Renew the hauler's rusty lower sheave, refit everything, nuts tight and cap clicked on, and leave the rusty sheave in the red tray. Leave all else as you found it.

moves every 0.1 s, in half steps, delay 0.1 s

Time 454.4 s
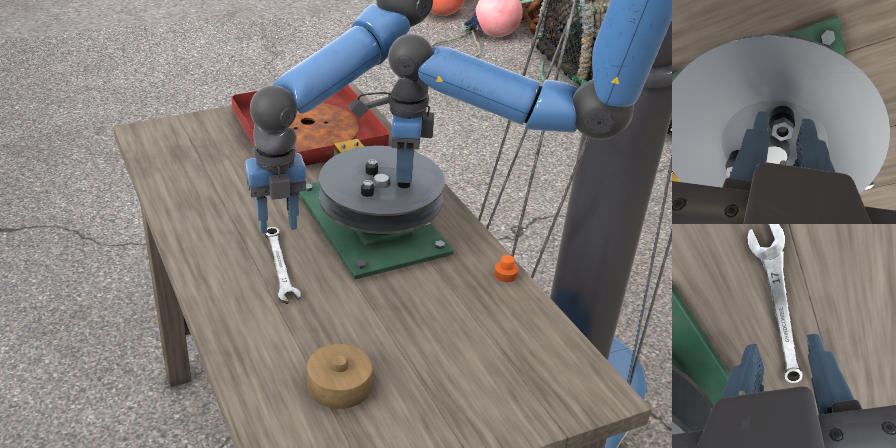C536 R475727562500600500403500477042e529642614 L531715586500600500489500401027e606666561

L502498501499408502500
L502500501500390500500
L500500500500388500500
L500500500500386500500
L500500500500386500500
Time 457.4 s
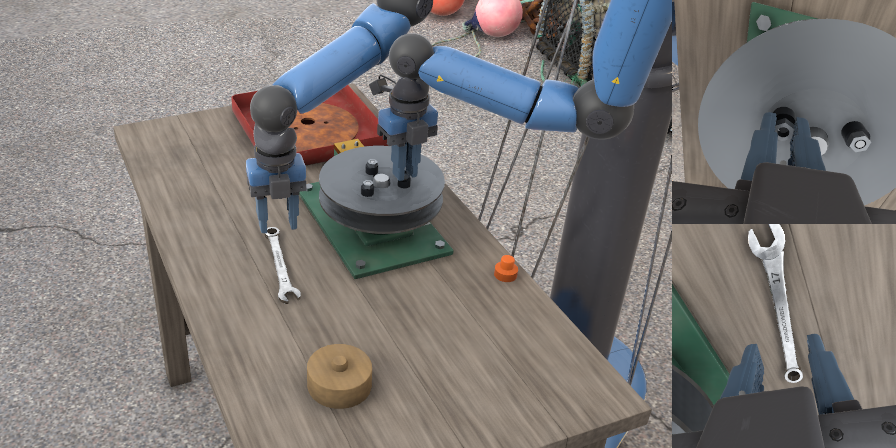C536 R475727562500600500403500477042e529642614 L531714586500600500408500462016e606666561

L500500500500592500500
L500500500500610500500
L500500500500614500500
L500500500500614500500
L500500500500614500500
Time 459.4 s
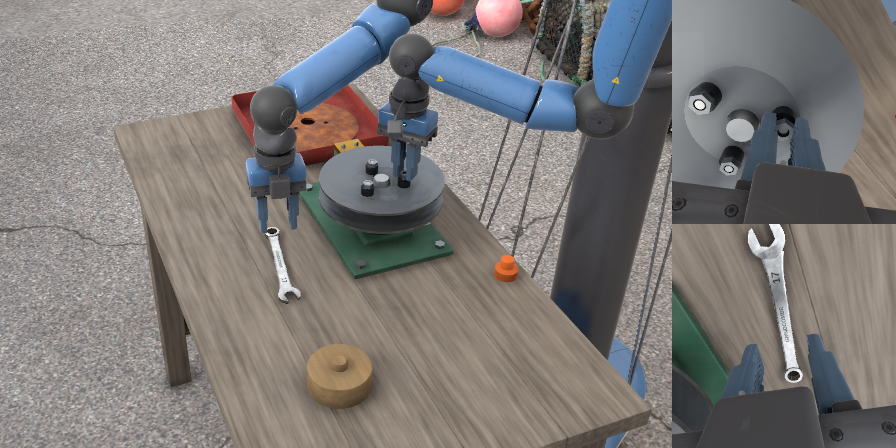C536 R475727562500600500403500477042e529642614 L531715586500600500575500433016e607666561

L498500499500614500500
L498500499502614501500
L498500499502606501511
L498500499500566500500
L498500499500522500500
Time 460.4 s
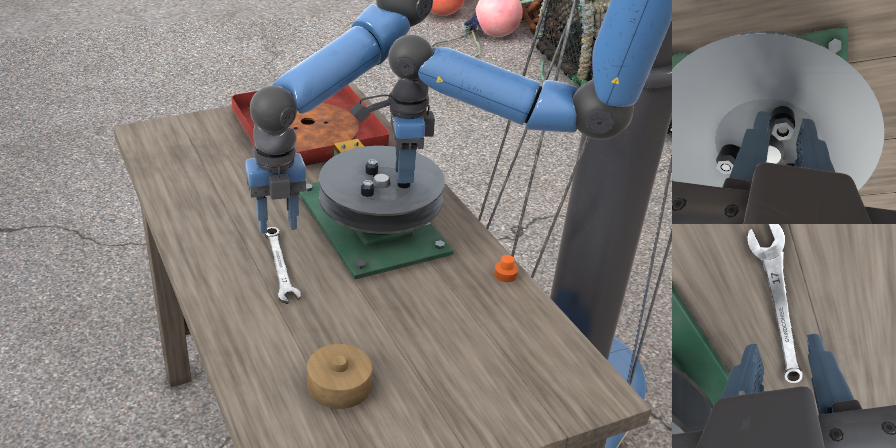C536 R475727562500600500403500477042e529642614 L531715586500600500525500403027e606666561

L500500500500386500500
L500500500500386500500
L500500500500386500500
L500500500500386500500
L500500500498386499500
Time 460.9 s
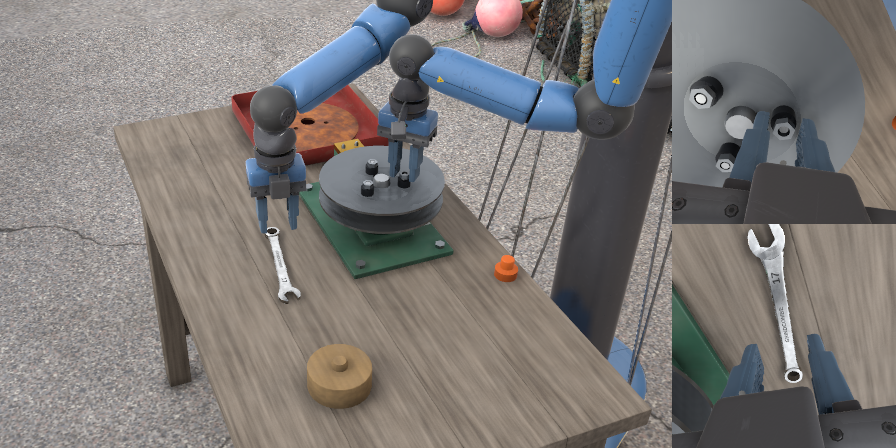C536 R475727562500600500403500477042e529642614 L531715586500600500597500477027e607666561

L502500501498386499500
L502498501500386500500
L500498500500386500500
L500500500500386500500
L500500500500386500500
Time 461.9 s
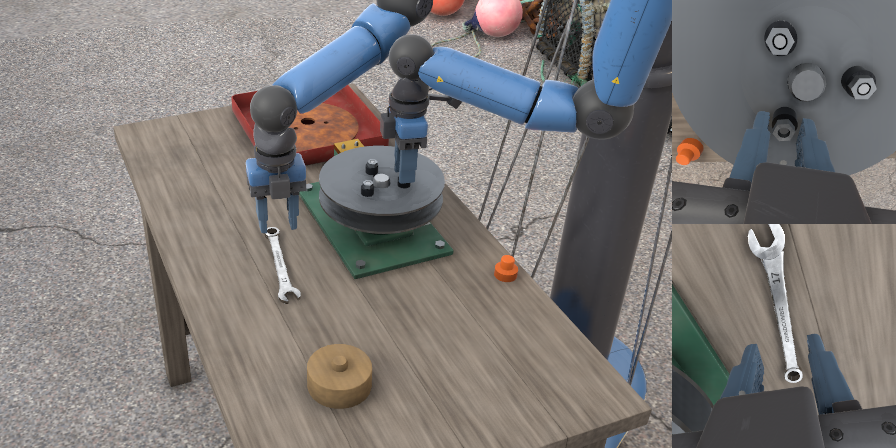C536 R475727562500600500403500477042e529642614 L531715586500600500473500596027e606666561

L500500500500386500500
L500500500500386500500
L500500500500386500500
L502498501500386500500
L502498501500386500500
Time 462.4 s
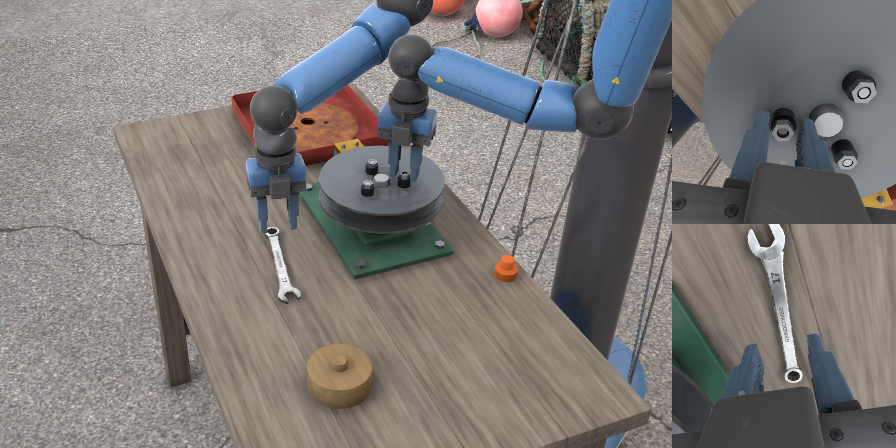C536 R475727562500600500403500477042e529642614 L531715586500600500400500510027e606666561

L500500500500394500473
L500500500500434500500
hold
L500500500500496500500
hold
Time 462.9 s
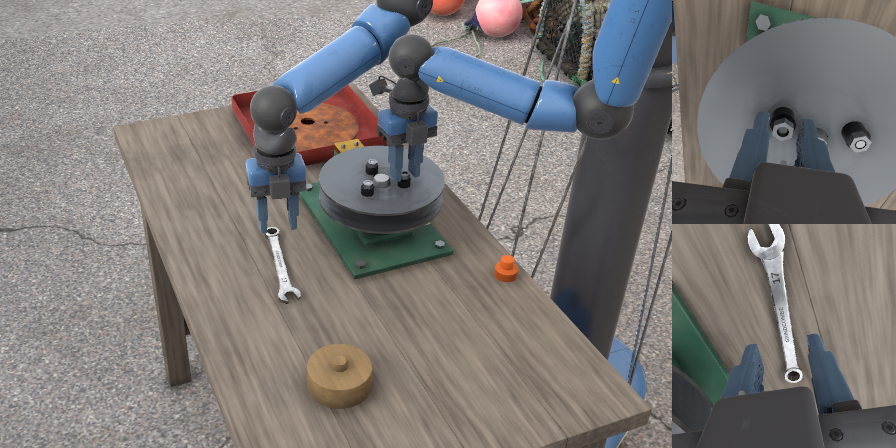C536 R475727562500600500403500477042e529642614 L531715586500600500408500460022e606666561

L500500500
hold
hold
L500500500500550500500
L500500500500598500500
L500500500500612500500
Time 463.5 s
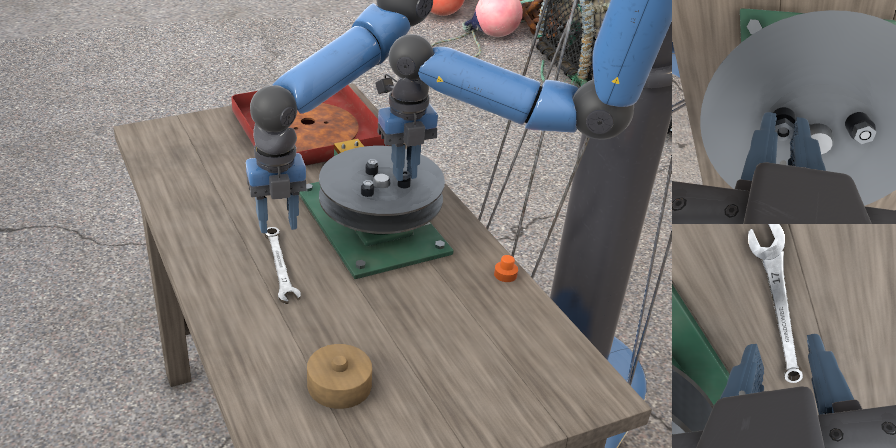C536 R475727562500600500403500477042e529642614 L531715586500600500400500495016e606666561

L500500500500612500500
L500500500502614501500
L500500500502616501500
L500500500500614500500
L500500500500614500500
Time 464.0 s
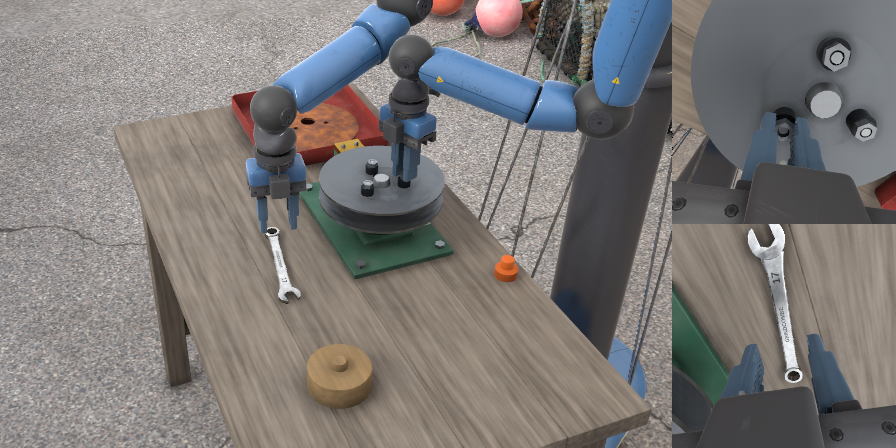C536 R475727562500600500403500477042e529642614 L531715586500600500449500586016e606666561

L500500500500614500500
L500500500500614500500
L500500500500614500500
L500500500500614500500
L501500498500614500500
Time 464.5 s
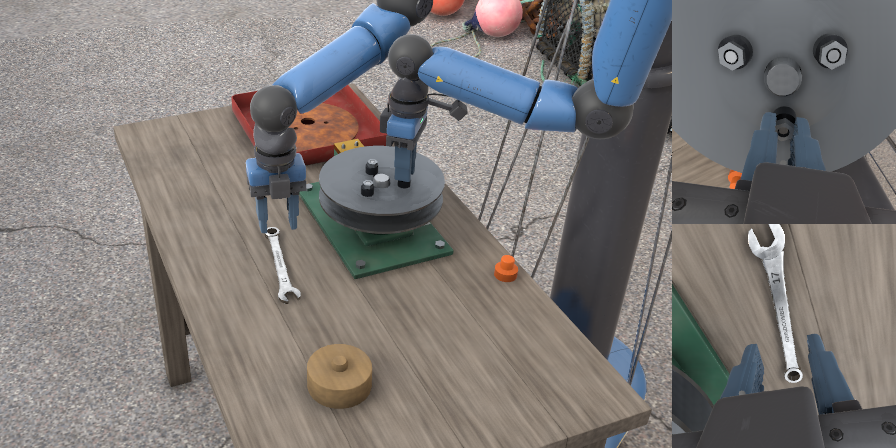C536 R475727562500600500403500477042e529642614 L531715586500600500553500585016e606666561

L501500498500614500500
L501500498500614500500
L501500498502614501500
L500500500502614501500
L500500500500614500500
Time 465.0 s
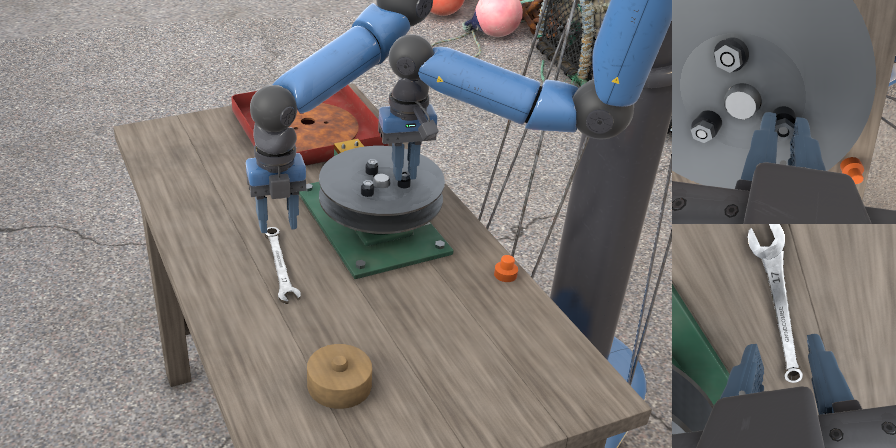C536 R475727562500600500403500477042e529642614 L531715586500600500600500492016e606666561

L500500500500614500500
L500500500500614500500
L500500500500614500500
L500500500502614501500
L500500500502614501500
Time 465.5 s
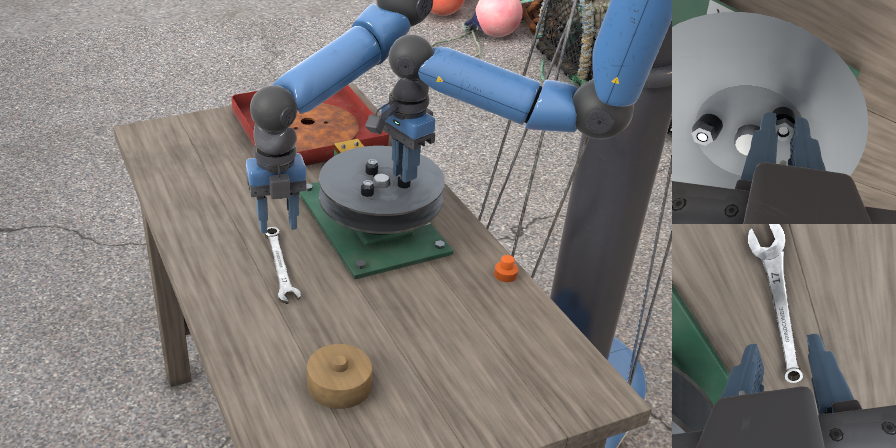C536 R475727562500600500403500477042e529642614 L531715586500600500540500408016e606666561

L500500500500606500511
L500500500500566500500
L500500500502524501500
hold
hold
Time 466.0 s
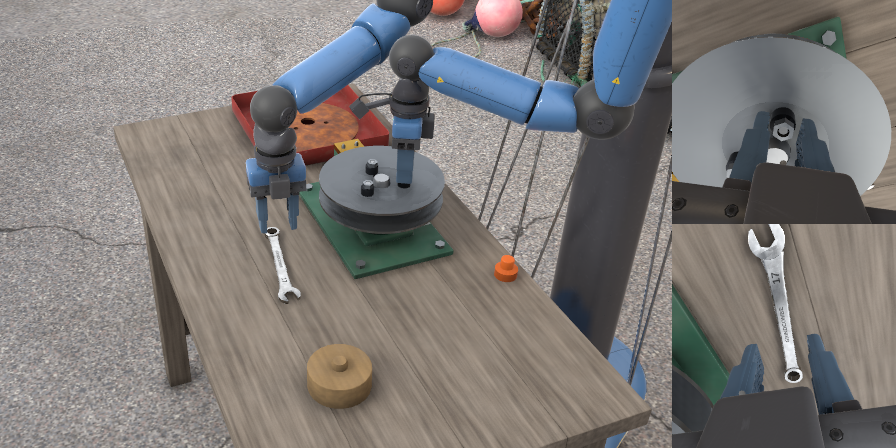C536 R475727562500600500403500477042e529642614 L531715586500600500489500401027e607666561

hold
L500500500500490500500
L500500500500450500500
L500498500500408500500
L500498500500390500500
L500500500498386499500
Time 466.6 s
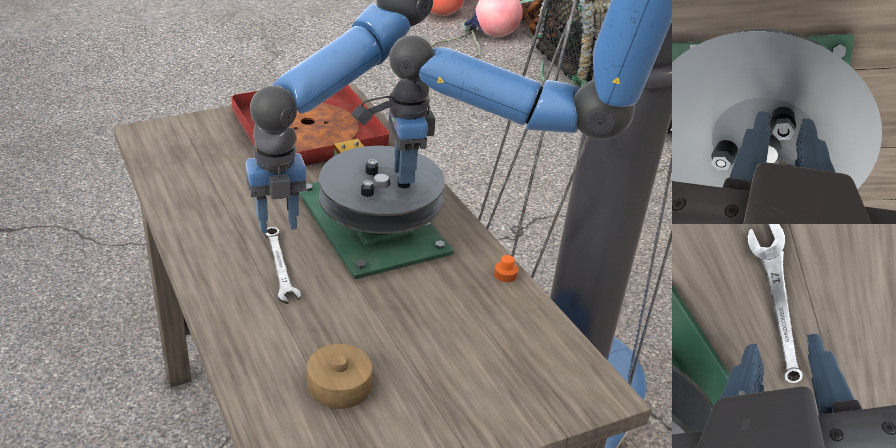C536 R475727562500600500403500477042e529642614 L531715586500600500536500407027e607666561

L500500500498386499500
L500500500500386500500
L500500500500386500500
L502500501500386500500
L502498501500386500500
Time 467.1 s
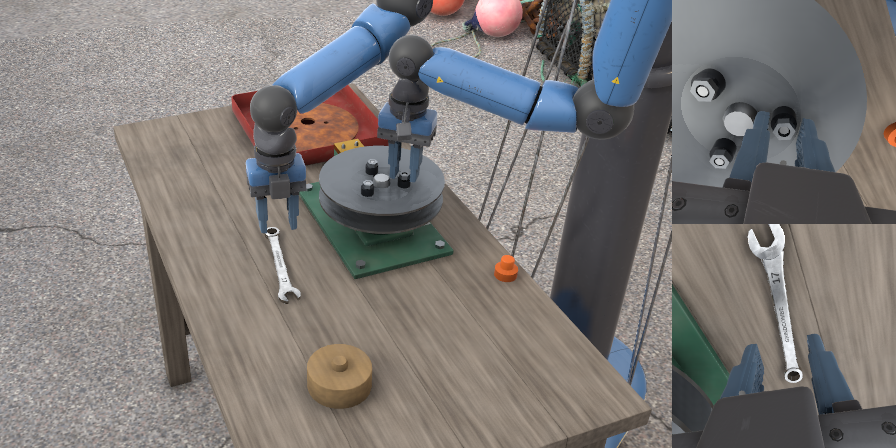C536 R475727562500600500403500477042e529642614 L531715586500600500599500489027e607666561

L500498500500386500500
L500500500500386500500
L500500500500386500500
L500500500500386500500
L500500500500386500500
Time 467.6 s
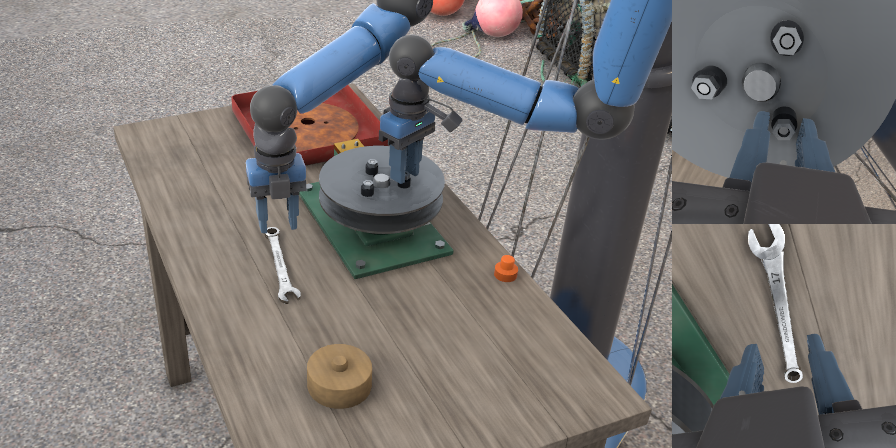C536 R475727562500600500403500477042e529642614 L531715586500600500556500583027e607666561

L500500500500386500500
L500498500500386500500
L502498501500386500500
L502500501500386500500
L500500500500386500500
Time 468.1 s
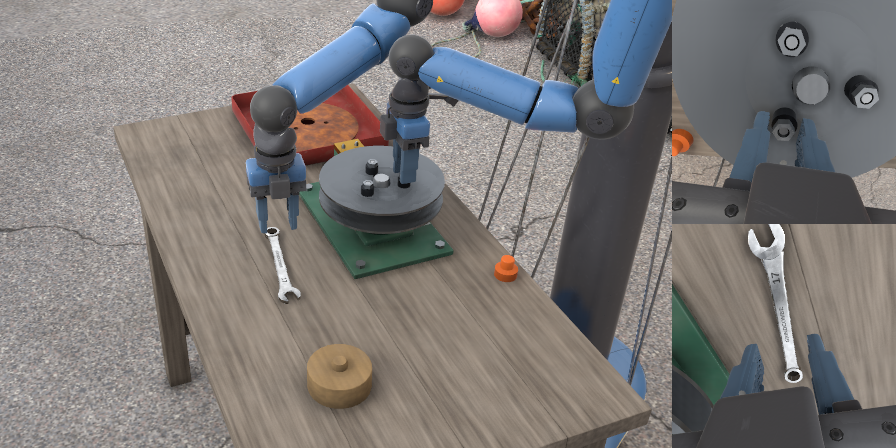C536 R475727562500600500403500477042e529642614 L531715586500600500453500588027e607666561

L500500500500386500500
L500500500500386500500
L500500500500386500500
L500498500500386500500
L500498500500394500473
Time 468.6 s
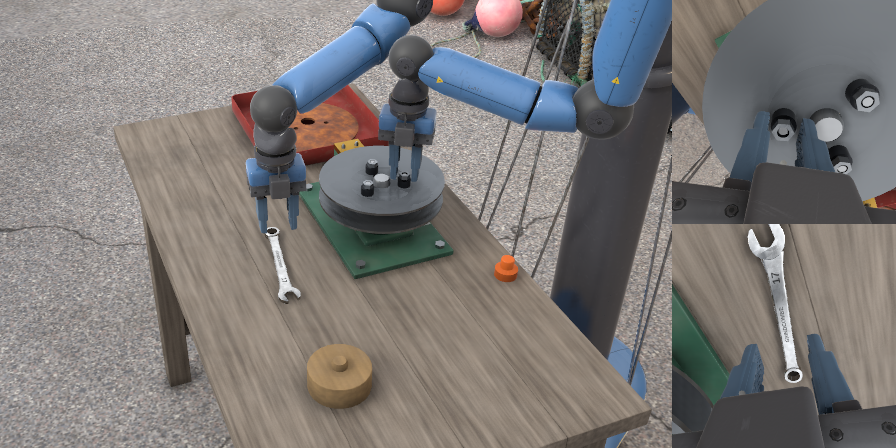C536 R475727562500600500403500477042e529642614 L531715586500600500400500498027e606666561

L500500500500434500500
hold
hold
hold
hold
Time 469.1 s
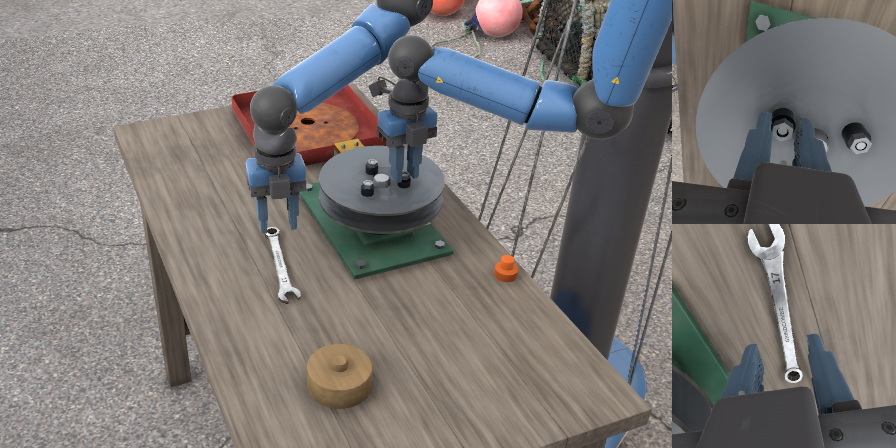C536 R475727562500600500403500477042e529642614 L531715586500600500409500460016e606666561

L500498500500508500500
L500498500500548500500
L500498500502592501500
L500498500502610501500
L500498500500612500500
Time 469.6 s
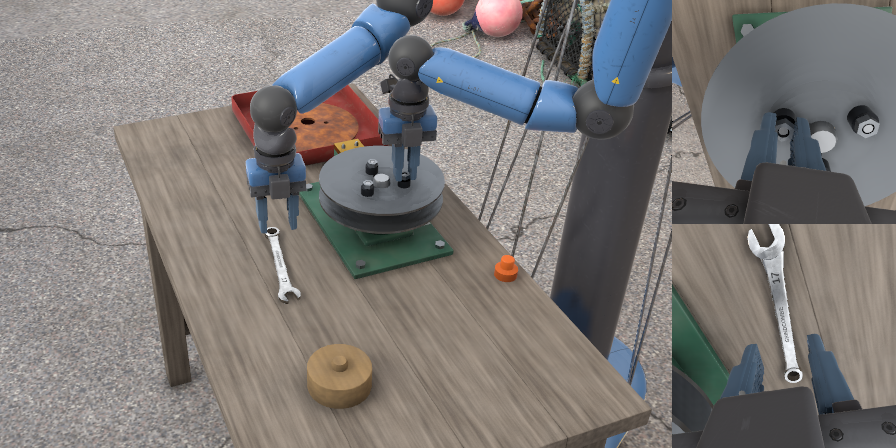C536 R475727562500600500403500477042e529642614 L531715586500600500400500506016e607666561

L500498500500614500500
L500498500500614500500
L500498500500614500500
L500498500502614501500
L500498500502614501500
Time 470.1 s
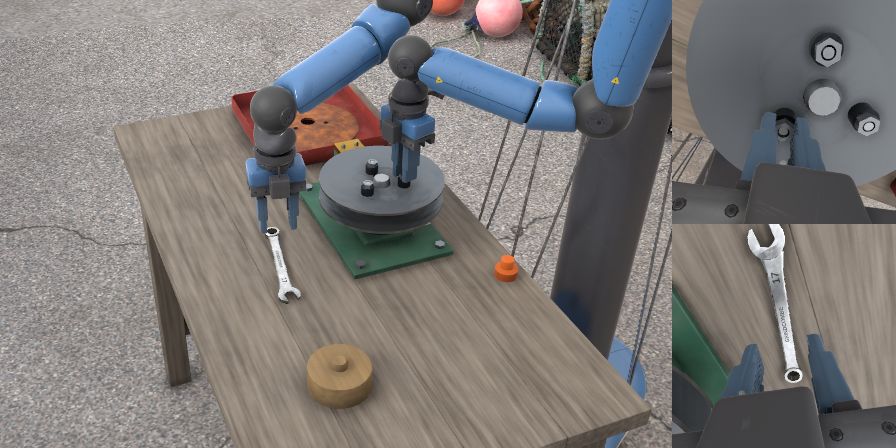C536 R475727562500600500403500477042e529642614 L531715586501600500459500591016e606666561

L500498500500614500500
L500498500500614500500
L500498500500614500500
L500498500500614500500
L501498498502616501500
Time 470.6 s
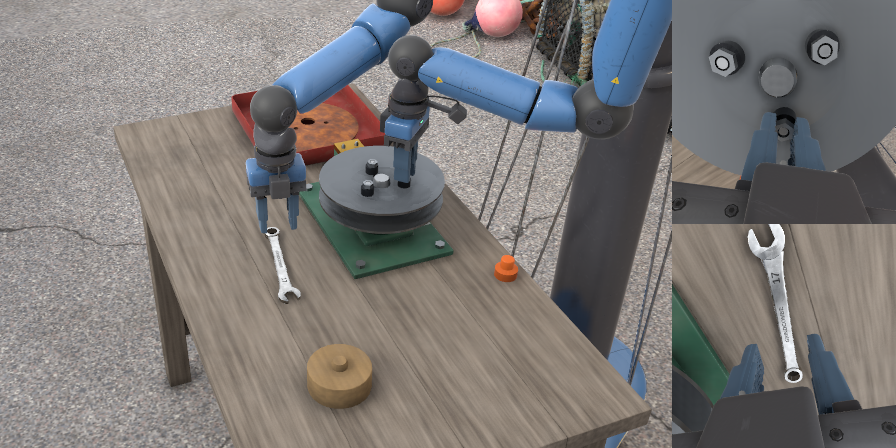C536 R475727562500600500403500477042e529642614 L531715586500600500561500579016e606666561

L501498498502614501500
L501498498500612500500
L500498500500614500500
L500498500500614500500
L500498500499614502500
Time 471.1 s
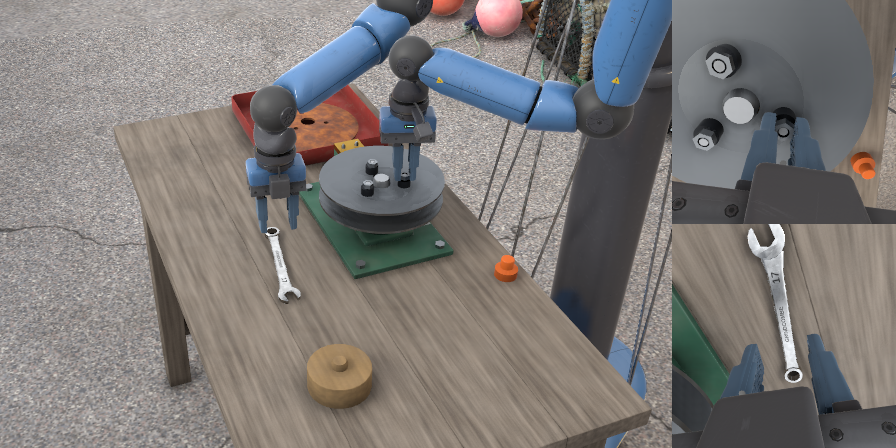C536 R475727562500600500403500477042e529642614 L531715586500600500598500482016e606666561

L500498500500614500500
L500498500500616500500
L500498500502616501500
L500498500502614501500
L500498500500606500511
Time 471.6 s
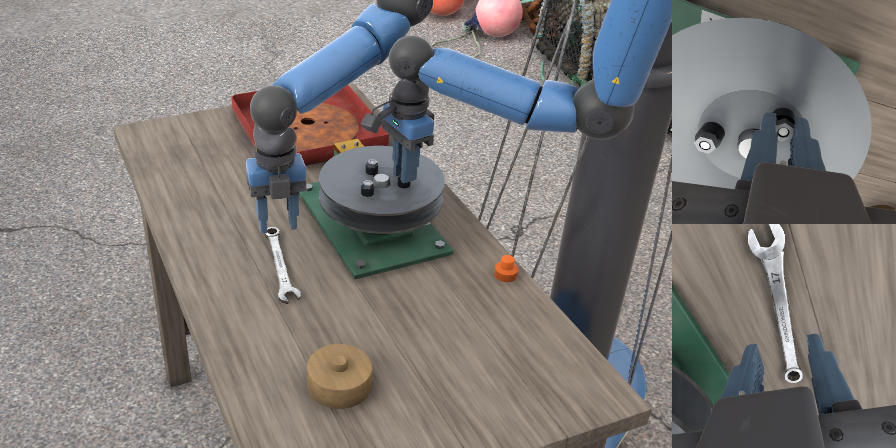C536 R475727562500600500403500477042e529642614 L531715586500600500529500404016e607666561

L500498500500566500500
hold
hold
L500500500
hold
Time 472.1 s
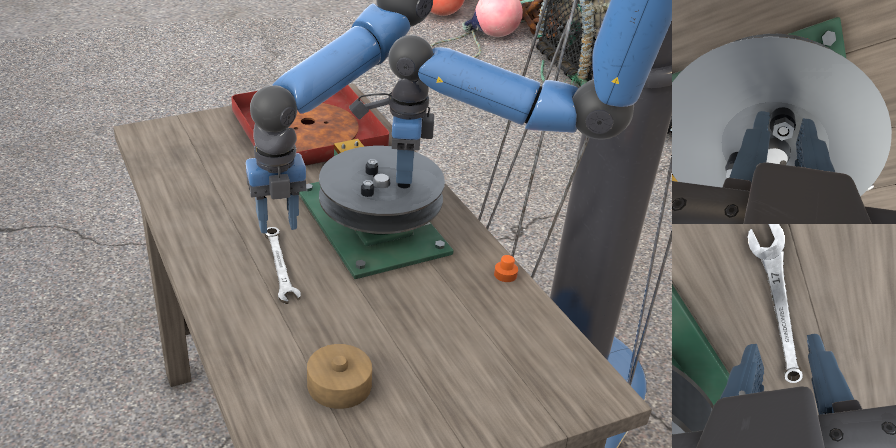C536 R475727562500600500403500477042e529642614 L531715586500600500489500401027e606666561

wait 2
L500500500500452500500
L500500500500404500500
L502500501500388500500
L502500501500386500500
L500498500500386500500
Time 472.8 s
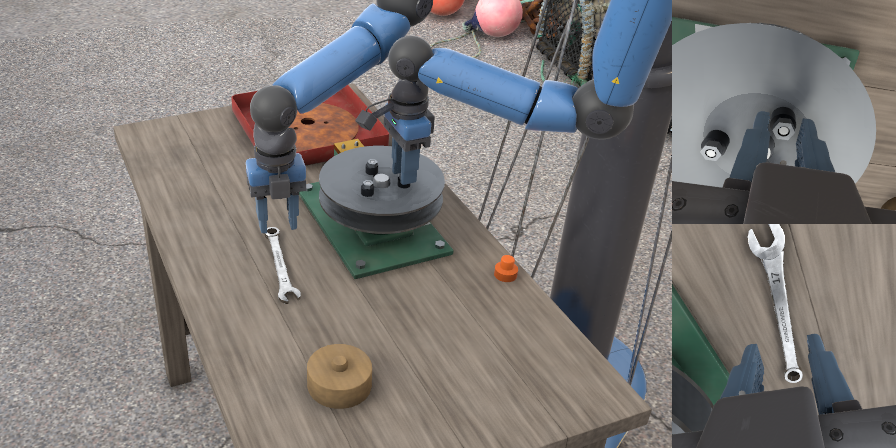C536 R475727562500600500403500477042e529642614 L531715586500600500555500416027e607666561

L501498498500386500500
L501500498498386499500
L500500500498386499500
L499500502500386500500
L500500500500386500500
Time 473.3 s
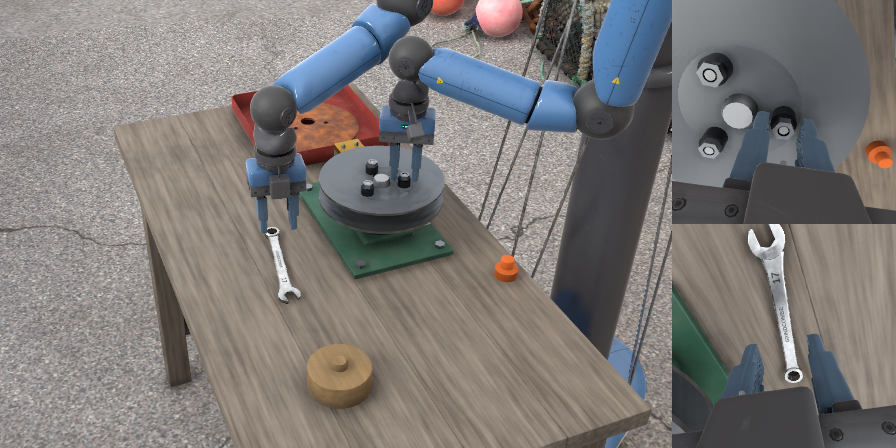C536 R475727562500600500403500477042e529642614 L531715586500600500600500499027e606666561

L502500501500386500500
L502498501500386500500
L500498500500386500500
L500500500500386500500
L500500500500386500500
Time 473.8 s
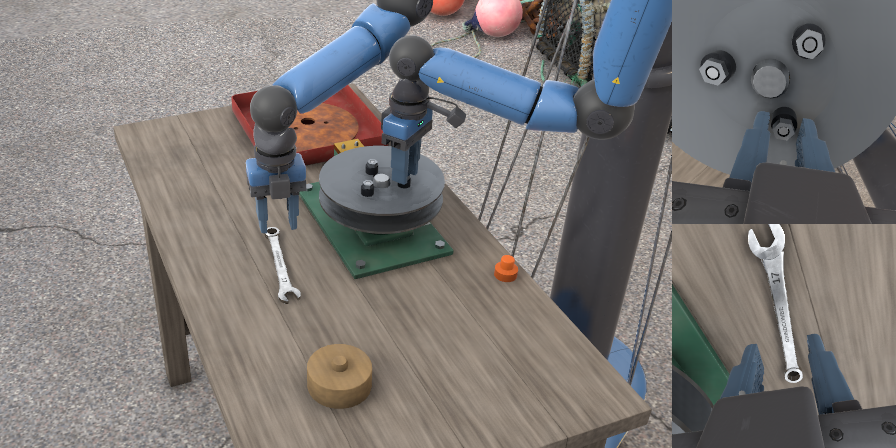C536 R475727562500600500403500477042e529642614 L531715586500600500537500593027e607666561

L500500500500386500500
L500500500500386500500
L500500500500386500500
L502498501500386500500
L502498501500386500500
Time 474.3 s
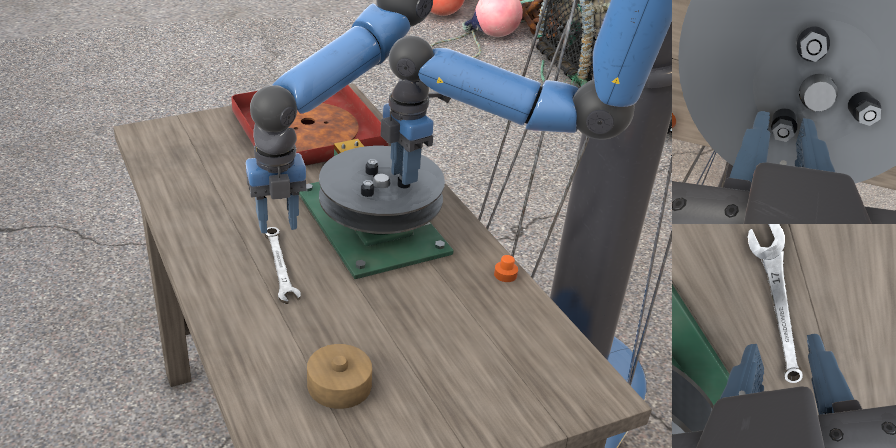C536 R475727562500600500403500477042e529642614 L531715586500600500435500576027e607666561

L500500500500386500500
L500500500500386500500
L500500500500386500500
L500500500500394500473
L500498500500434500500
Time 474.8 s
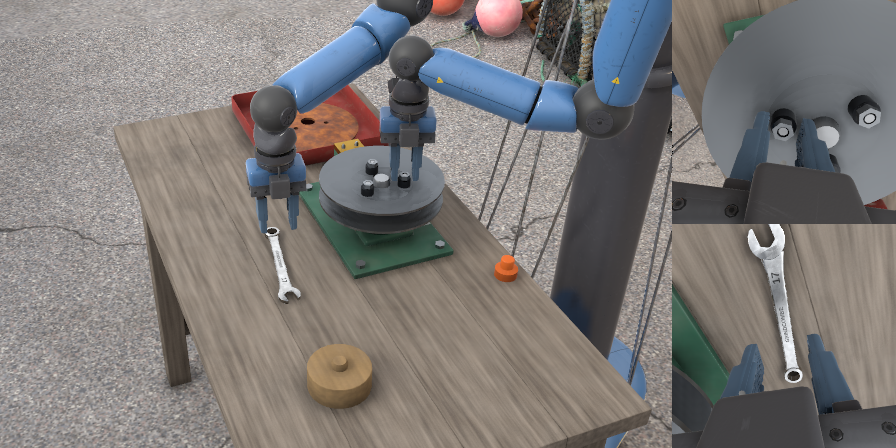C536 R475727562500600500403500477042e529642614 L531716586500600500402500478027e606666561

hold
hold
L500500500500500500500
hold
L500500500500508500500
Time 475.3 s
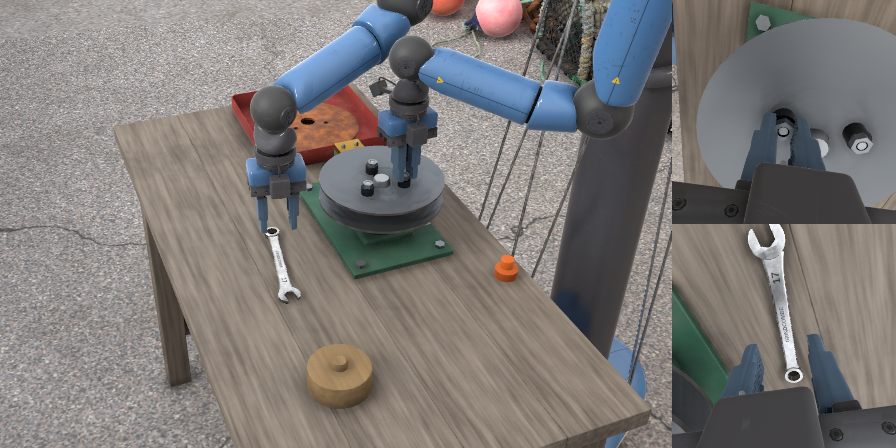C536 R475727562500600500403500477042e529642614 L531715586500600500409500460016e606666561

L500500500500548500500
L500500500500590500500
L500500500502608501500
L500500500502612501500
L500500500500614500500
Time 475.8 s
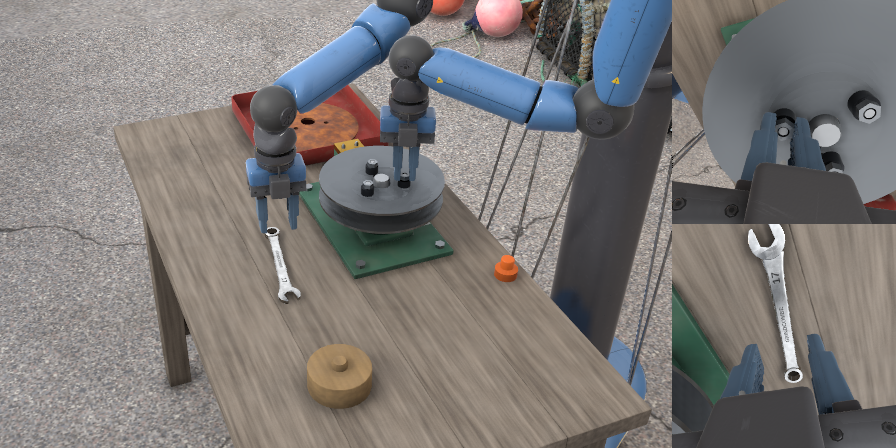C536 R475727562500600500403500477042e529642614 L531715586500600500403500526016e607666561

L500500500500614500500
L500500500500612500500
L500500500500612500500
L500500500500612500500
L500500500500614500500
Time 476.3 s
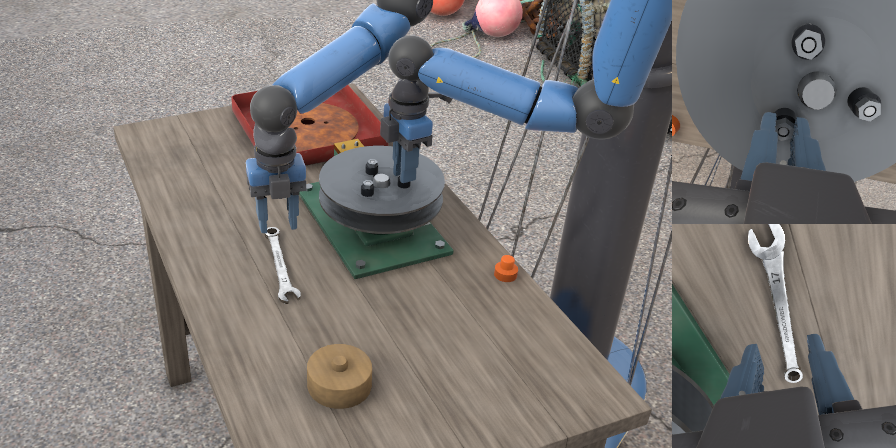C536 R475727562500600500403500477042e529642614 L531715586500600500477500597016e606666561

L500500500500614500500
L500500500500612500500
L500500500500612500500
L500500500500612500500
L500500500500614500500
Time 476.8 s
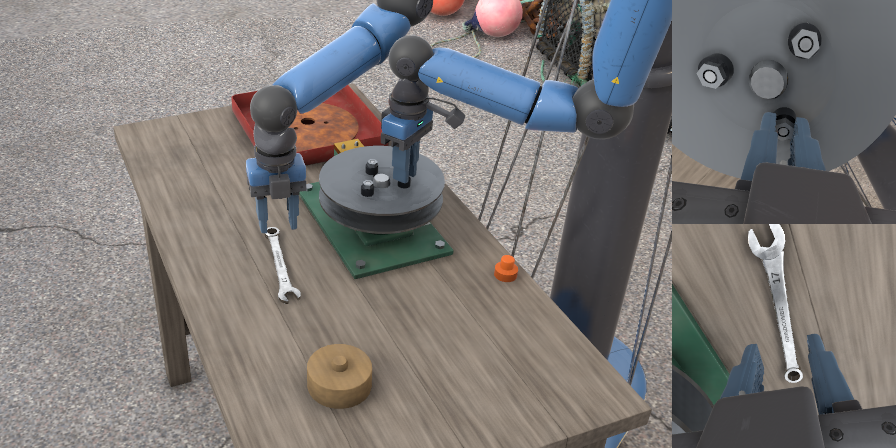C536 R475727562500600500403500477042e529642614 L531715586500600499575500566016e606666561

L500500500500614500500
L500500500500612500500
L500500500500614500500
L500500500500614500500
L500500500500604500500
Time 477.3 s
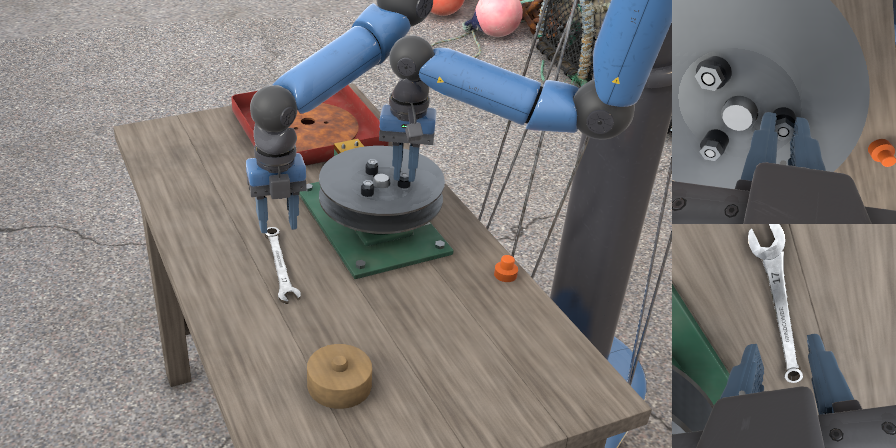C536 R475727562500600500403500477042e529642614 L531716586500600499593500464016e607666561

L500500500501564498500
L500500500501524498500
hold
hold
L500500500499504502511
